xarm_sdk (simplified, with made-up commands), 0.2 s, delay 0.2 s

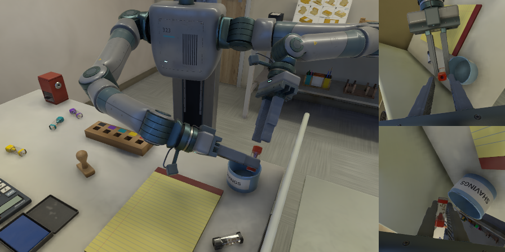R 600 360 97, -26 88 -40, -67 -46 -58, 21. L 549 374 146, 70 -12 -70, -67 -46 -59, 34. Base. Camera 1122 355 531, -80 -25 -54, -30 95 1
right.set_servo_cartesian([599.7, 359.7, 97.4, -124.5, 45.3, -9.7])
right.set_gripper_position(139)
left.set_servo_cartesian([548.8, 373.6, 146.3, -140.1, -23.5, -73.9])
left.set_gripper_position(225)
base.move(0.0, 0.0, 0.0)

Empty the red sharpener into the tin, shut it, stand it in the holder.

right.set_servo_cartesian([599.5, 359.6, 97.6, -124.5, 45.3, -9.6])
right.set_gripper_position(0)
left.set_servo_cartesian([561.2, 370.7, 132.9, -140.7, -23.5, -73.7])
